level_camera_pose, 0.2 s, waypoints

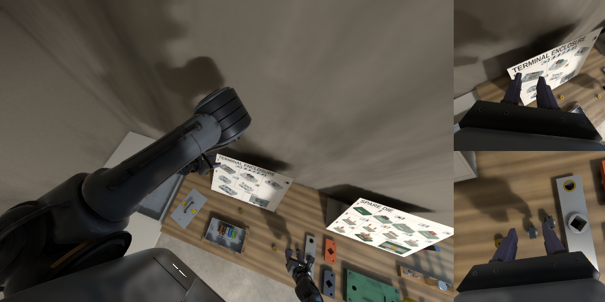R 350 960 -152, 16 87 46, 95 0 -33, 51. L -55 681 265, 55 75 36, 56 -1 -83, 32. Base. Camera 1018, 0 90 43, 100 0 0
R588740212516587546595500467051 L486670316555575536556499417032 B500500500

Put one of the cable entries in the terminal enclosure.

R589741212517587546594500466051
